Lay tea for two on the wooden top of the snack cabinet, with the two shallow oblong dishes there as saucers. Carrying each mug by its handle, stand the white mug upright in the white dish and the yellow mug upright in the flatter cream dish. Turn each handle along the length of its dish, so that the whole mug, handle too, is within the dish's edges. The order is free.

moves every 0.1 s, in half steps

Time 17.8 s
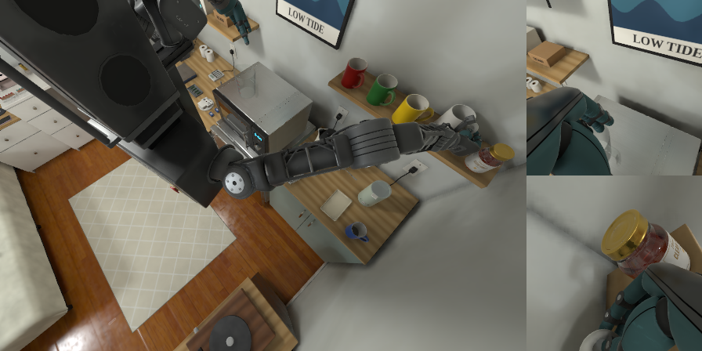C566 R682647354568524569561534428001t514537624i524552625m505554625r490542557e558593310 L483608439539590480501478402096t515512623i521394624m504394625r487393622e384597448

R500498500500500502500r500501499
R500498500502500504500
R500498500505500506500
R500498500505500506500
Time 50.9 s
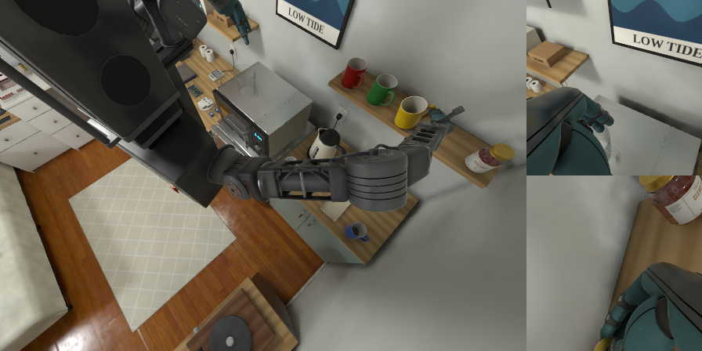C566 R650638371522524595583546469000t508537623i522547623m506556626r490543556e550583286 L482608439539590480501478402096t515512623i521394624m504394625r487393622e384597448

R452466459500502500500
R434478442t517538479i497491495m498474483
R425492433500504500500
R425514427500510500500
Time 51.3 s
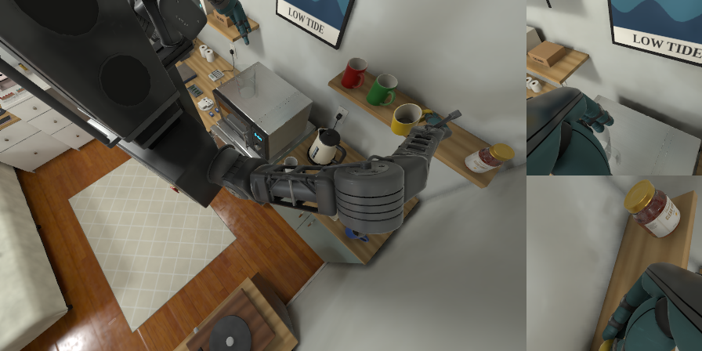C566 R639634360524524594583545467000t504538622i518547622m506556625r490543556e540577274 L482608439539590480501478403096t515512623i521394624m504394625r487393622e384597448

R433538428500514502500t522537479i501488494
R449566433500520502500t516535481i501487493m498478487
R464588441500524502500e495544448
R471604449498526500500t510523487i498494497m498477487e512556457
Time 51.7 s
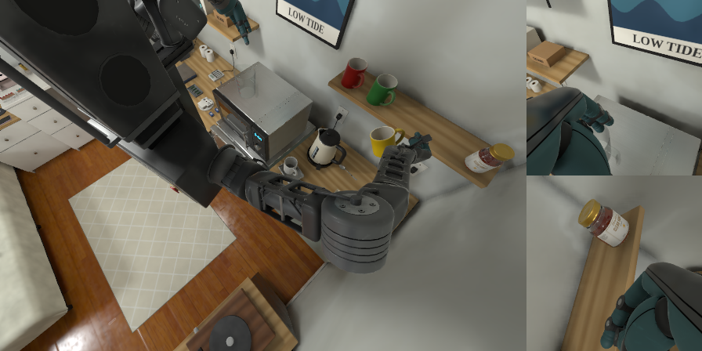C566 R628645346536523590578546457000t509551617i520537618m507555626r490543556e534580261 L483608439539590480501478403096t515512623i521394624m504394625r487393622e384597448

R473608450500528500500
R480586460500524500500
R488548479t510524486i498495498m498476486
hold
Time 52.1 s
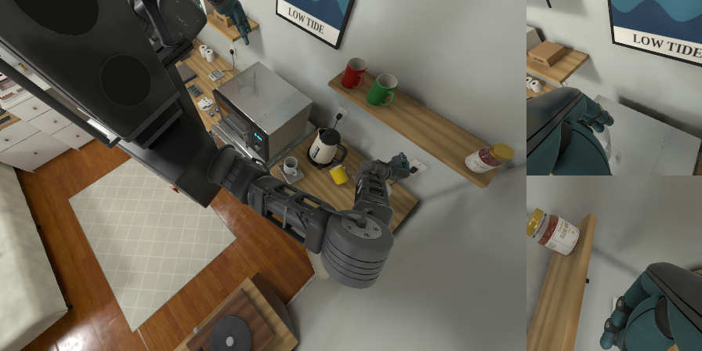C566 R624662338549523584571546446000t509551618i520537619m506556627r490543556e537589256 L482608439539590480501478403096t515512623i521394624m504394625r487393622e384597448

R500500500m498475485
Rt510521488i499497498m498477487r500501498
Rt509513493i500501500m498481490
Rt508506497i501504502m498485493r500501498
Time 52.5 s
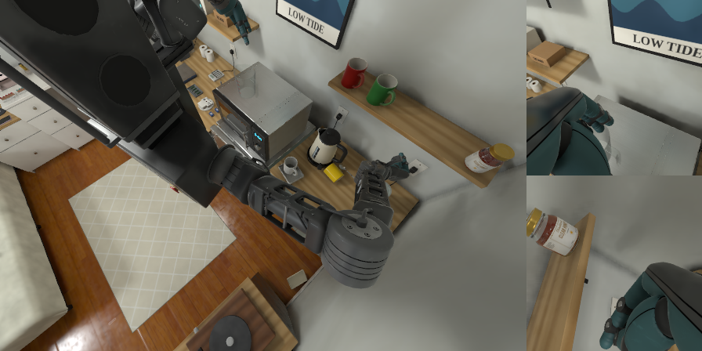C566 R624662338549524584570546446000t509551619i520538620m507555627r490544555e537589256 L482608439539590480501478402096t515512623i521394624m504394625r487393622e384597448

Rt507498500i502506503m499490496r500501498
Rt506490503i503509504m500494498
Rm502496499r500500501
Rr500499504
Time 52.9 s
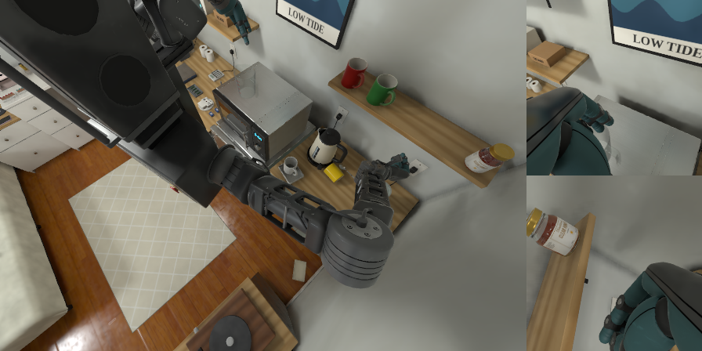C566 R624662338549524584570546446000t511546620i522544622m505553627r490544554e537589256 L483608439539590480501478402096t515512623i521394624m504394625r487393622e384597448

Rt504494502i502505502r500498505
Rm500497498r500498504
Ri502505502m500497499
Rt502487504i505515504m500505501r500499503
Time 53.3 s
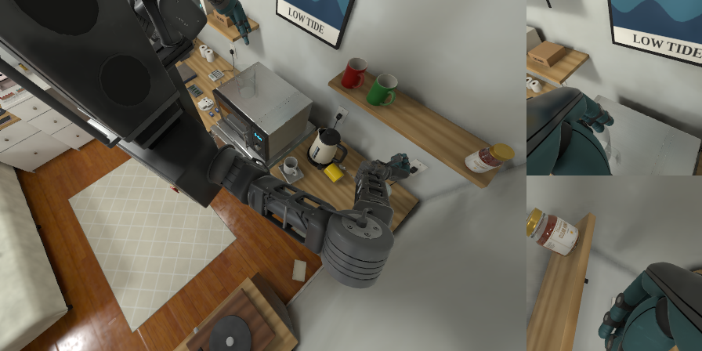C566 R624662338549524584570546446000t514541621i524549625m505551626r490542559e537589256 L483608439539590480501478402096t515512623i521394624m504394625r487393622e384597448

Rt499467505i504540503m502529504r499499516
Rt499441495i500564492m501558496r498521547
Rt501438483i498562481m499568484r496570549
Rt501457481i495537483m497550480r498589523
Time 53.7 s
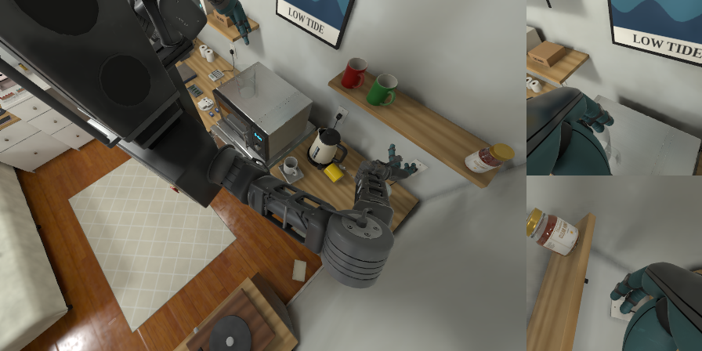C566 R624662338549524584570546446096t514484620i527613620m506608624r488564609e537589256 L483608439539590480501478402096t515512623i521394624m504394625r487393622e384597448

Ri495513490m498523485
Rt500493494i496506494m499506493
Rt500498497r501507496
R500504498t500504504i499496504m500493505r500496504
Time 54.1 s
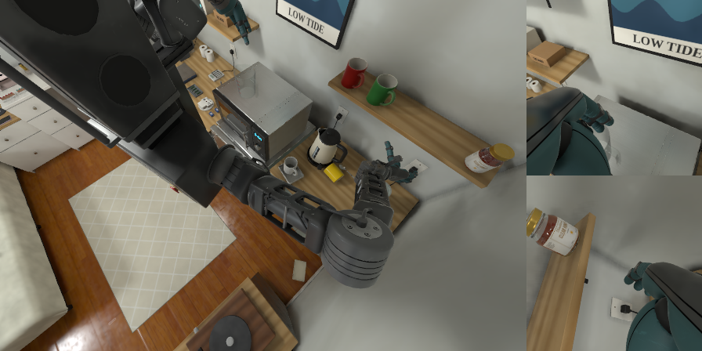C566 R624662338549524584570546446096t515464607i522629608m504630609r487630605e537589256 L483608439539590480501478402096t515512623i521394624m504394625r487393622e384597448

R502518496498502500500t500505505i499496504m500494505 L496500500
R501536490494502503500i499495504m500494504r500494505 L490500501e486490497
R500562484490504505500t500504503i500496503m500496503r500496503 L486500501e478488496
R498582476486504505500t500503502 L482500502e473486495
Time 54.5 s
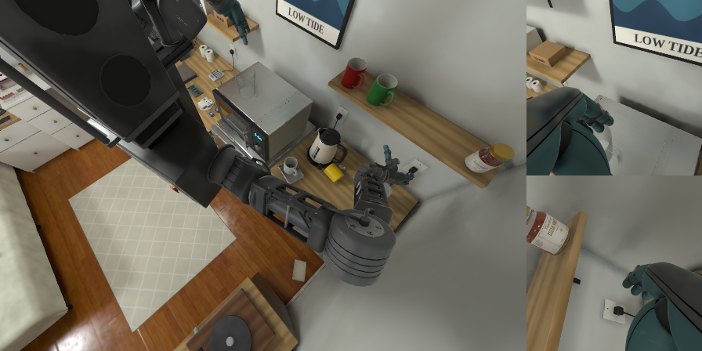C566 R625668336550527582569545443096t515469612i521623613m504623615r487623611e539591257 L481608439539590480501478402096t515512623i521394624m504394625r487393622e381595448

R493598471485506508500t500503502 L480500502
R489600467483506508500t500501500i500498501m500498500 L476500502
R483602466481506508500t500507504i500494503m500497501 L472500503
R474602464481504508500t500500499i500499501m500499500 L466500503
